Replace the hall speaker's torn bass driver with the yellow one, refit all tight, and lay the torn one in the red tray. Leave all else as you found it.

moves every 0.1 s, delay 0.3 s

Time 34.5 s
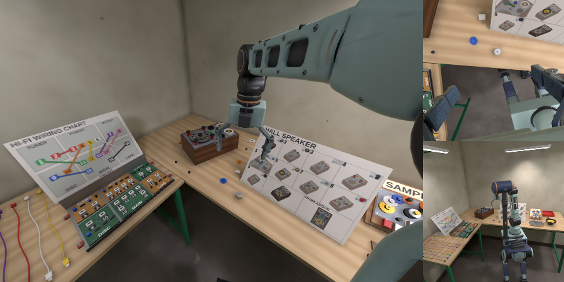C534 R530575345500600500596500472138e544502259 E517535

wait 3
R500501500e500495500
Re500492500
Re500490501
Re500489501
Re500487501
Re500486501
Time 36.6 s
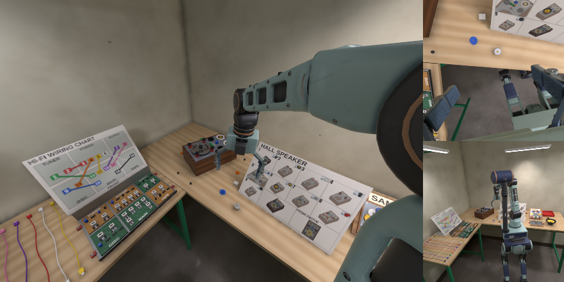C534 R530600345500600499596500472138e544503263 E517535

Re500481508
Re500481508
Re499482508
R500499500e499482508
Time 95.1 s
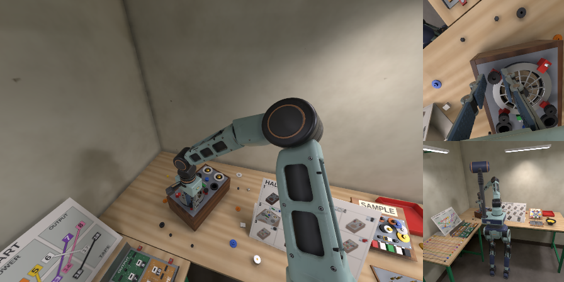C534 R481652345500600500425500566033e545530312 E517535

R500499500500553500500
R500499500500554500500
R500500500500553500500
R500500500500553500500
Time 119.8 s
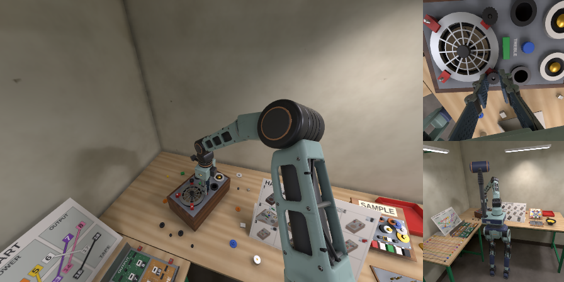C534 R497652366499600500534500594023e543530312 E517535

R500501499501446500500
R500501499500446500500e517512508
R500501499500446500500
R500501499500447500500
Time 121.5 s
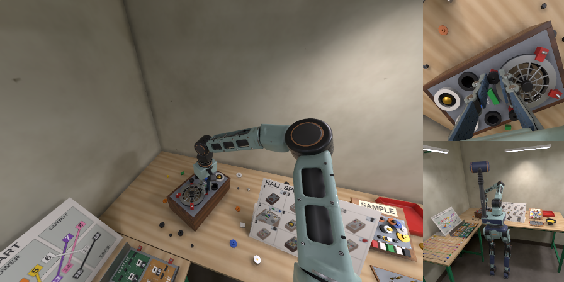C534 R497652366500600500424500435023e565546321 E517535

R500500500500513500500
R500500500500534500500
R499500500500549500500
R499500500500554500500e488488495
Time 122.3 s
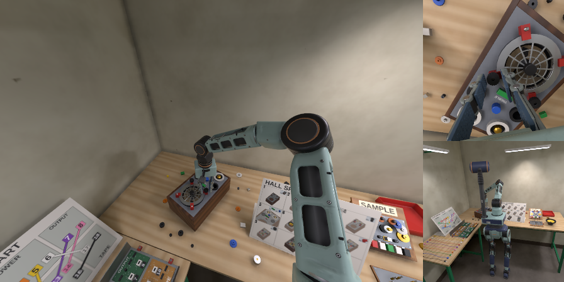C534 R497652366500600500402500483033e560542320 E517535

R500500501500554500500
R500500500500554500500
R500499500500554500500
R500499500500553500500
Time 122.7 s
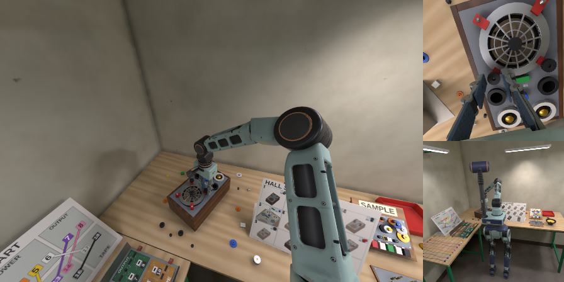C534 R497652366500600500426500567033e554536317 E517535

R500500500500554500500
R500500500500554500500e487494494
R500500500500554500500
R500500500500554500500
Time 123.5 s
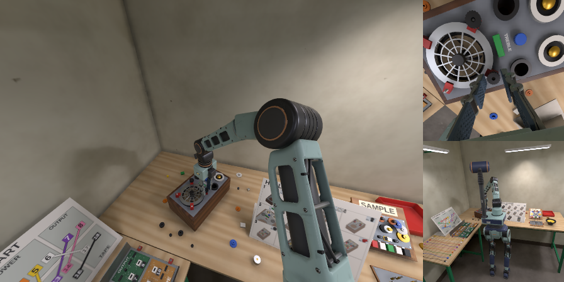C534 R497652366500600500572500569033e540529311 E517535

R500499500500554500500
R500499500500554500500
R500500500500554500500
R500500500500553500500
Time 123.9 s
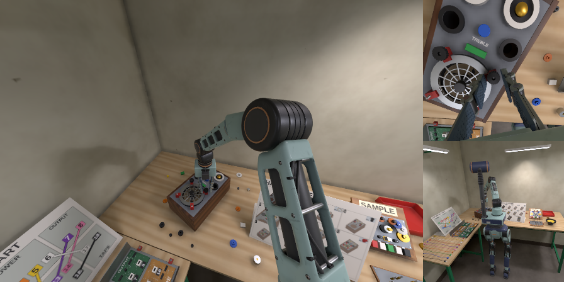C534 R497652366500600500600500496033e533527308 E517535

R500500500500554500500
R500500500500554500500
R500500500500554500500
R500500500500554500500
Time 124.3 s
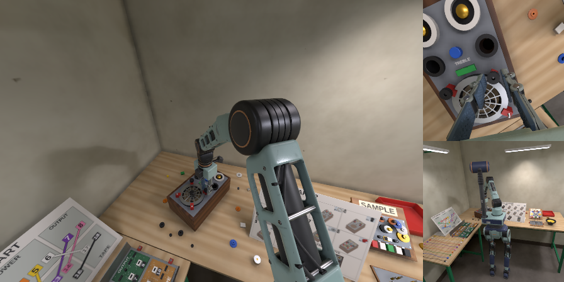C534 R497652366500600500566500425033e526526305 E517535

R500500500500554500500
R500500500500554500500e487501495
R500500500500553500500
R501501500500553500500
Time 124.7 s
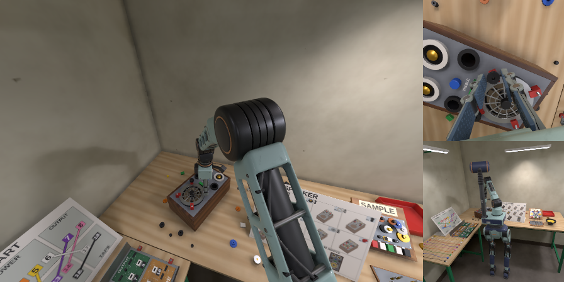C534 R497652366500600500500500400033e519526302 E517535

R500501500500542500500
R500500500500520500500
R500499500500505500500
hold
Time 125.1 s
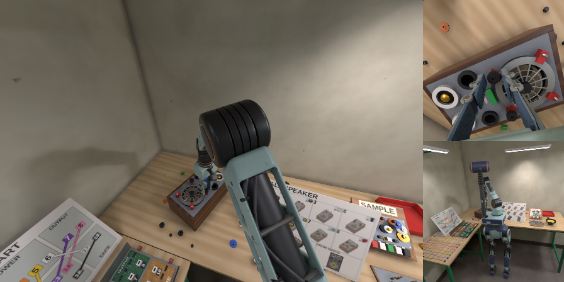C534 R498652366499600500421499439033e513527299 E517535

R500500500
R500500500500499499480
hold
R500500500500500500500
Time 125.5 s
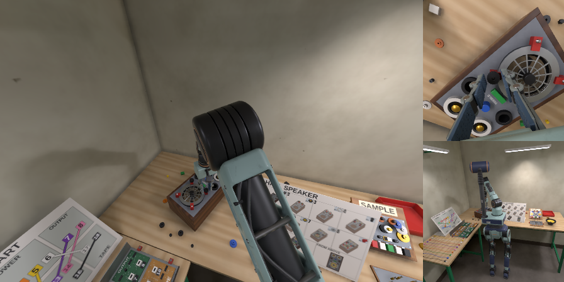C534 R498652366499600500411499454033e511527299 E517535

hold
hold
hold
R500500500500488500500
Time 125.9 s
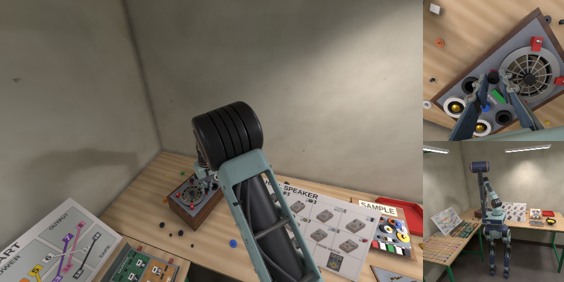C534 R498652366500600500411500454023e511527299 E517535

R500500500500466500500
R500500500500451500500
R500500500500447500500
R500500500500446500500
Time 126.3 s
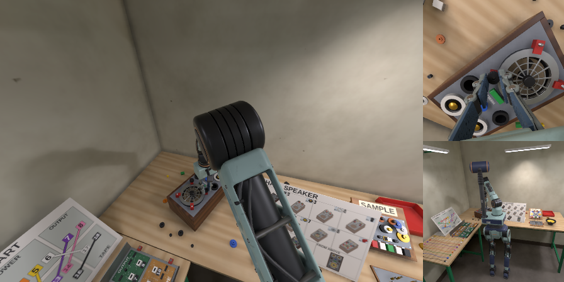C534 R498652366500600500419500442023e511527299 E517535

R500500500500446500500
R500500500500447500500
R500500500500446500500
R500500500500446500500
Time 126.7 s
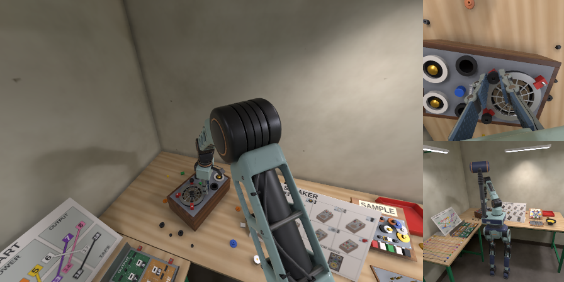C534 R498652366500600500485500401023e518526302 E517535

R500500500500447500500
R500500500500446500500e519501507
R500501500500446500500
R500501500500447500500
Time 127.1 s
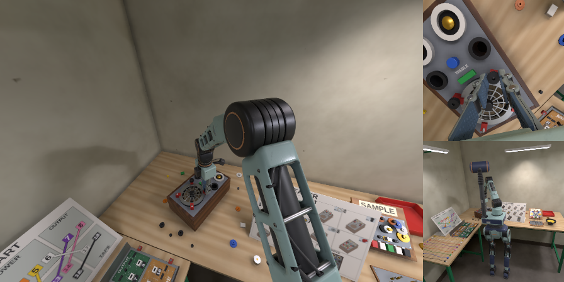C534 R497652366500600500553500415023e524526304 E517535

R500501500500446500500
R500501500500446500500
R500501500500446500500
R500501500500447500500
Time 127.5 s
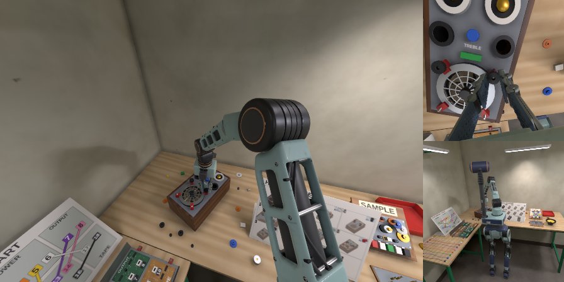C534 R497652366500600500600500491023e532527307 E517535

R500501500500446500500
R500501500500446500500
R500501500500447499500
R500501500500446500500e518508508
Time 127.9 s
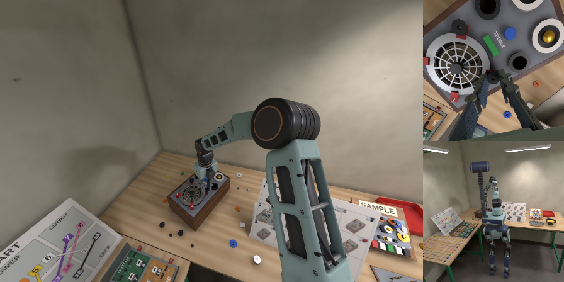C534 R497652366500600500575500566023e539528310 E517535

R500501500500447500500
R500501500500447500500
R500501500500446500500
R500501500500446500500
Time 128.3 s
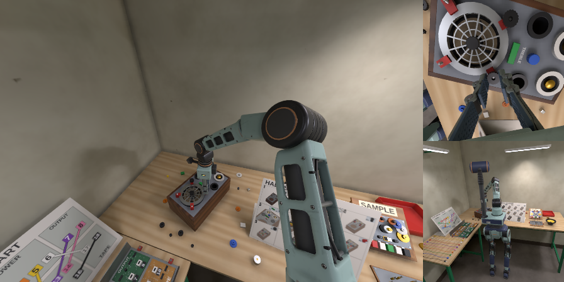C534 R497652366500600500504500600023e546531313 E517535

R500501500500446500500
R500501500500447500500e518514508
R500501500500447500500
R500501500500446500500
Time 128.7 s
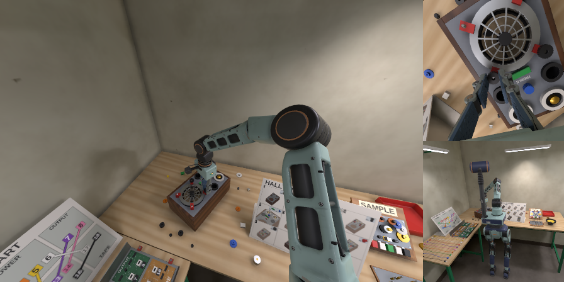C534 R497652366500600500430500571023e552535316 E517535

R500502500500446500500
R500502500499446500500
R500502500499446500500
R500502500500459500500
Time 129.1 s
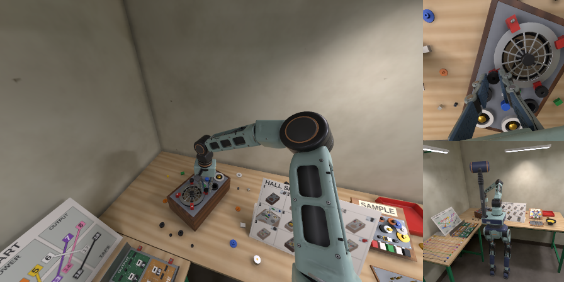C534 R497651366500600500400500498023e560541319 E517535

R500502500500479500500
hold
hold
R500502500500501500510
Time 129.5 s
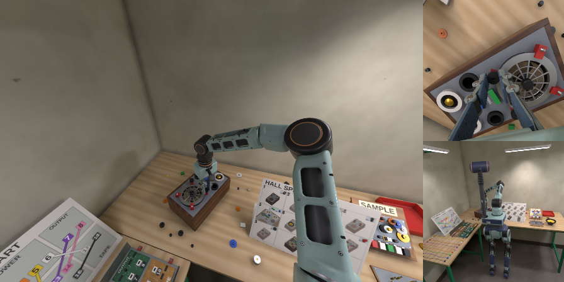C534 R497651366500600500421500439023e564546321 E517535

hold
hold
hold
R500500499500504500500
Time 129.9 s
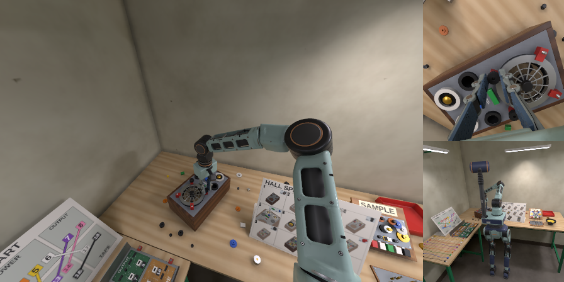C534 R497652366500600500424500435030e565546322 E517535

R500500500500523500500
R500499500500543500500e492491496
R500499500500551500500
R500500500500554500500
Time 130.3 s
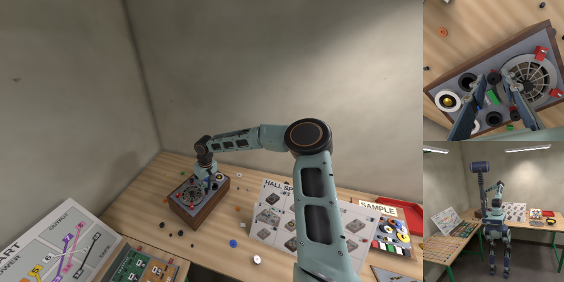C534 R497652366500600500420500440033e564546321 E517535

R500500500500554500500
R499500500500554500500
R500499500500554500500
R500499500500554500500
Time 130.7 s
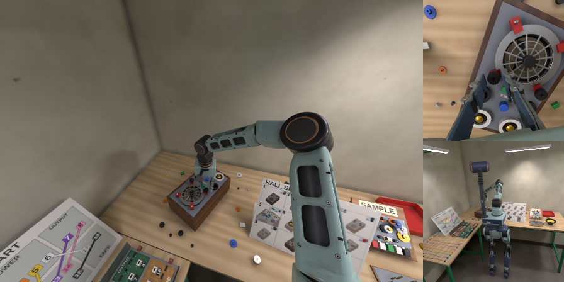C534 R497652366500600500401500513033e560541319 E517535

R500500500500554500500e487490494
R500500500500554500500
R500500500500554500500
R500500500500554500500
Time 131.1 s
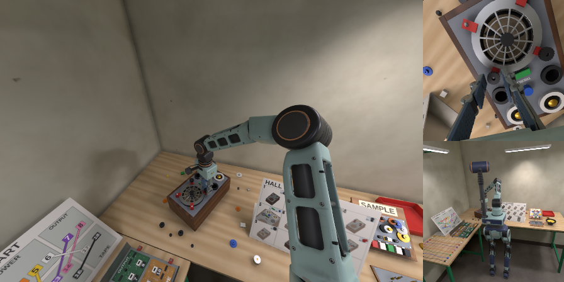C534 R497651366500600500442500581033e553535316 E517535

R500500500500553500500
R500500500500554500500
R500499500500553500500
R500500500500553500500
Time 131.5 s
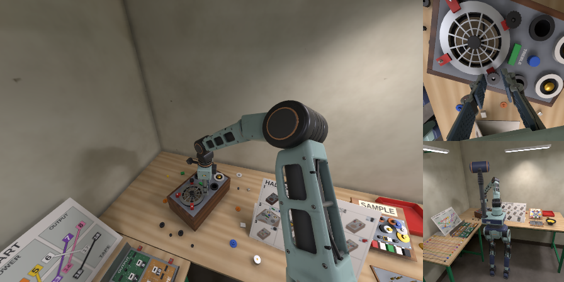C534 R497652366500600500509500600033e547531313 E517535

R500500500500554500500
R500500500500554500500
R500500500500553500500
R500500500500553500500
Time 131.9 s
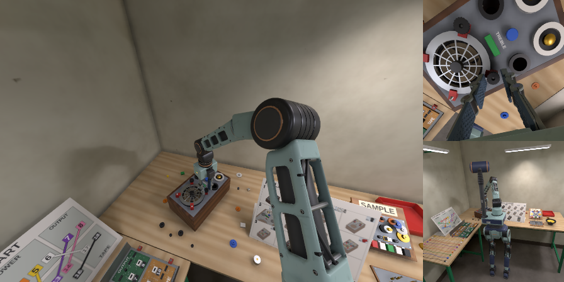C534 R497652366500600500584500554033e539528310 E517535

R500499500500554500500e488497495
R500499500500554500500
R500500500500553500500
R499501500500553500500
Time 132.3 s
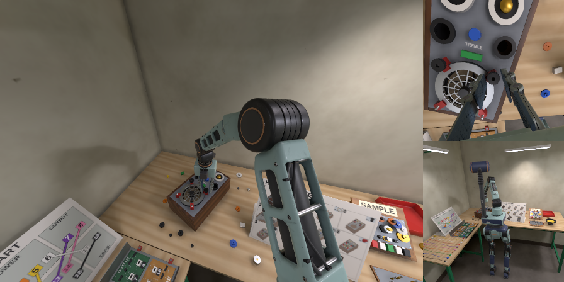C534 R497652366500600500597500475033e532527307 E517535

R500500500500554500500
R501500500500554500500
R500500500500554500500
R499500500500553500500
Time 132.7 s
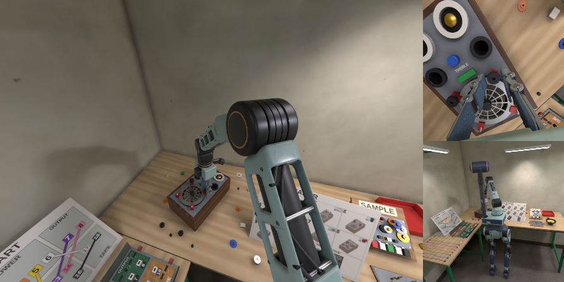C534 R497652366500600500549500413033e526526305 E517535

R500500500500554500500
R500500500500554500500
R500500500500554500500
R500500500500550500500
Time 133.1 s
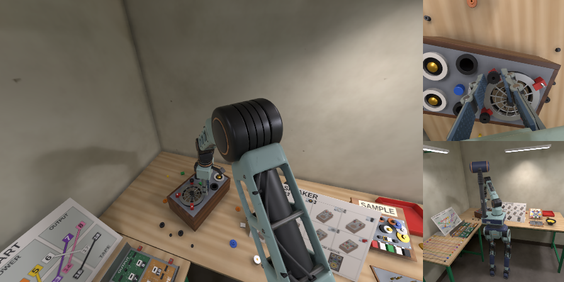C534 R497652366500600500470499404033e519526302 E517535

R500500499500531500500
hold
R500500500
hold
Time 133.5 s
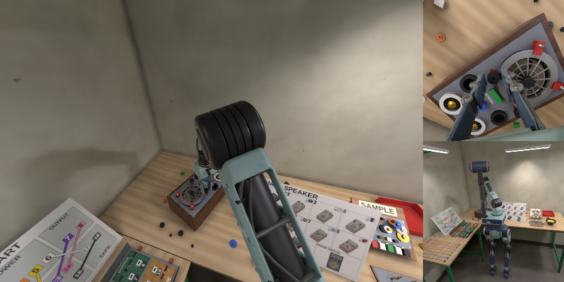C534 R498652366499600500413499450033e512527299 E517535

R500500500500500499480
hold
R500500500500500500500
hold
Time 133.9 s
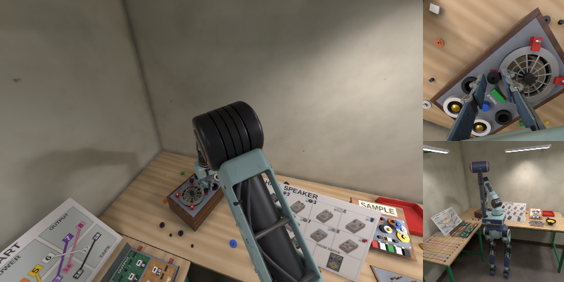C534 R498652366500600500411500454033e511527299 E517535

hold
hold
R500500500500496500500
R500500500500477500500
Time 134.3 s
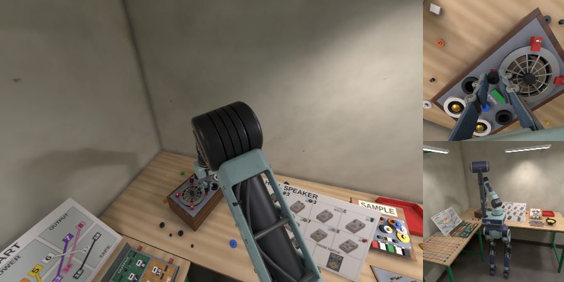C534 R498652366500600500411500454023e511527299 E517535

R500500500500457500500
R500500500500448500500
R500500500500447500500
R500500500500446500500
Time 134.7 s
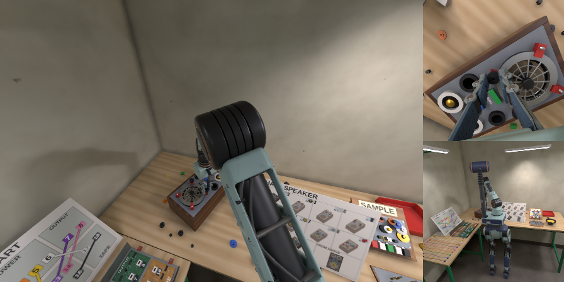C534 R498652366500600500424500434022e512527299 E517535

R500500500500446500500e519499507
R500500500500447500500
R500500500500446500500
R500500500500446500500
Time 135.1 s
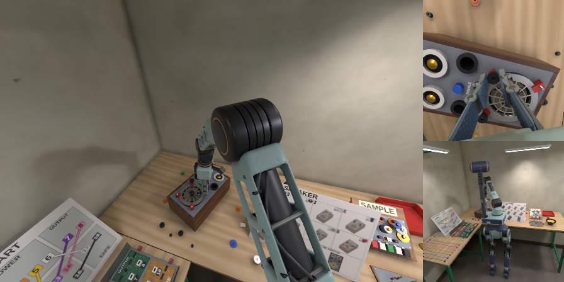C534 R497652366500600500495500400022e519526302 E517535

R500500500500446500500
R500500500500447500500
R500500500500446500500
R500500500500446500500
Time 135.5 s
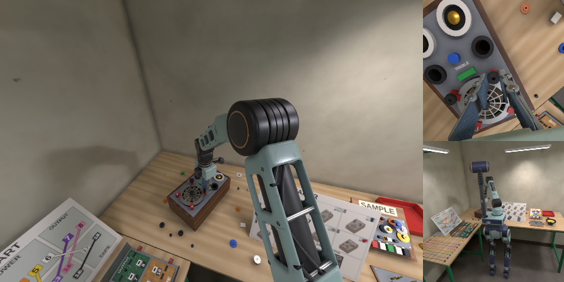C534 R497652366500600500569500428022e526526305 E517535

R500500500500447500500
R500501500500447500500
R500501500500446500500e520506508
R500501500500447500500
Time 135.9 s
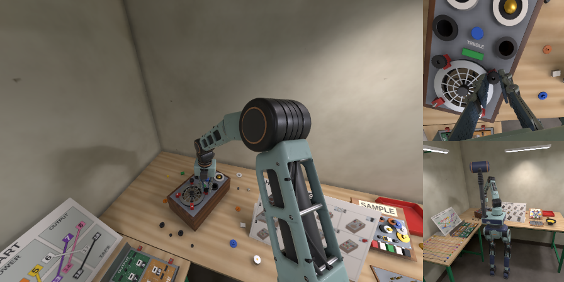C534 R497652366500600500600500501022e532527307 E517535

R500501500500446500500
R500501500500446500500
R500501500500446500500
R500501500500447500500
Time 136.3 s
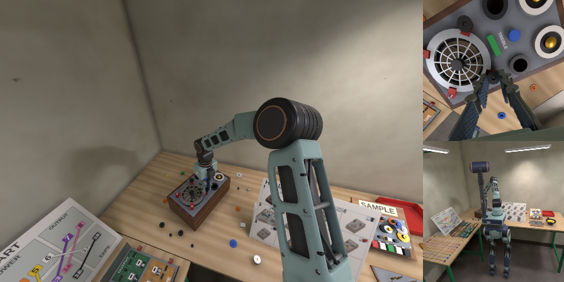C534 R497651366500600500568500573022e540528310 E517535

R500501500500446500500
R500501500500446500500
R500501500500446500500
R500501500500446500500
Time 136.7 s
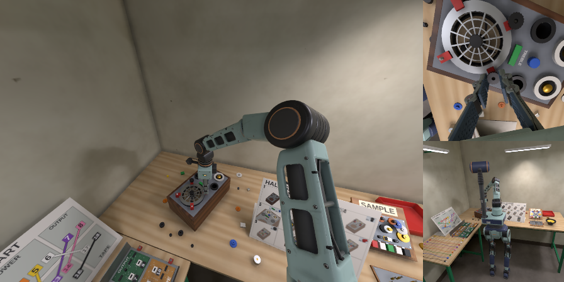C534 R497651366500600500493500600022e547531313 E517535

R500501500500446500500
R500501500500446500500e517513508
R500501500500446500500
R500501500500446500500
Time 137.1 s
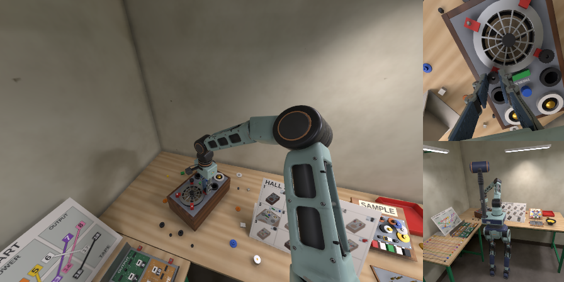C534 R497651366500600500423500564022e554536316 E517535

R500501500500446500500
R500501500500446500500
R500502500500450500500e513515506
R500502500500469500500
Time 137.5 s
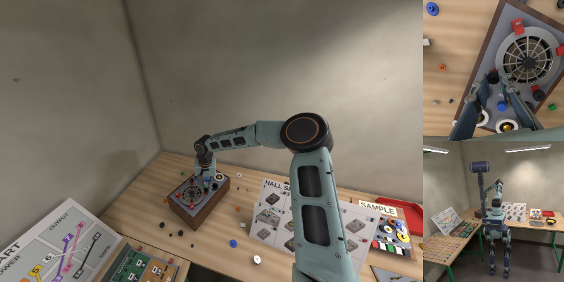C534 R497651366500600500401500488022e560541320 E517535

R500502500500489500500
hold
hold
R500502500500501500510
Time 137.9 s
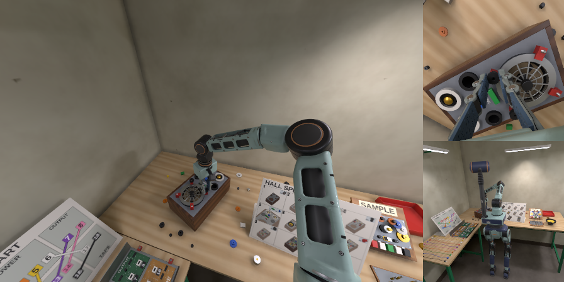C534 R497651366500600500424500435022e565547322 E517535

hold
hold
hold
R500499499500504500500
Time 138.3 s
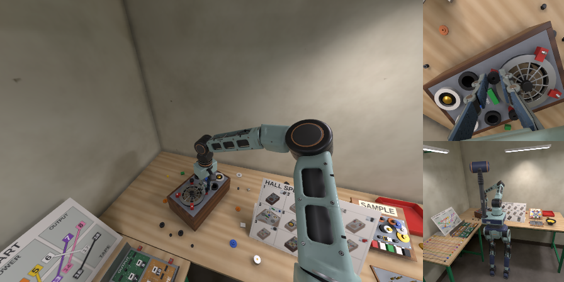C534 R497651366500600500424500435029e565547322 E517535

R500500500500523500500
R500500500500543500500
R500499500500552500500
R500499500500553500500
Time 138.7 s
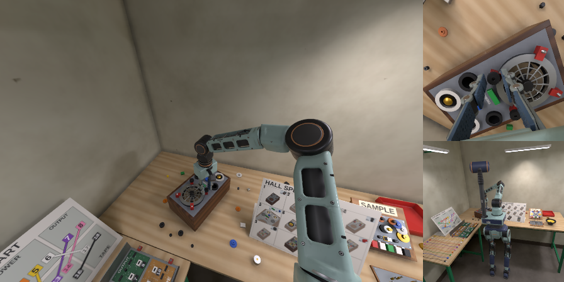C534 R497651366500600500420500440033e565547322 E517535

R500500500500554500500e488489495
R500500500500554500500
R500500500500554500500
R500500500500554500500
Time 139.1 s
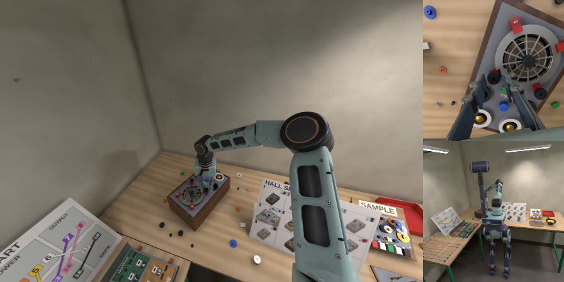C534 R497651366500600500401500513033e560541319 E517535

R500500500500553500500
R500499500500554500500
R500499500500554500500
R500500500500553500500
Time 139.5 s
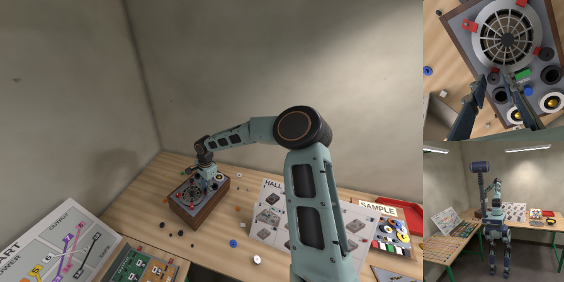C534 R497652366500600500441500581033e554536316 E517535

R500500500500553500500
R500500500500554500500
R500499500500554500500
R500500500500553500500
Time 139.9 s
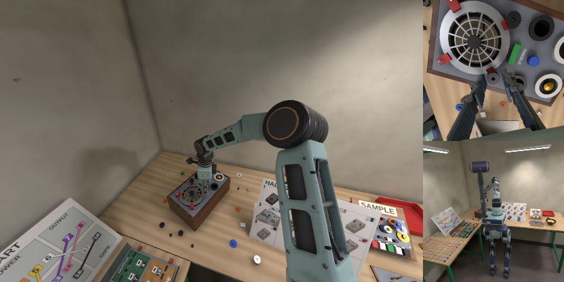C534 R497652366500600500508500600033e547531313 E517535

R500500500500554500500e487496495
R499500500500554501500
R500500500500554501500
R500500500500554500500
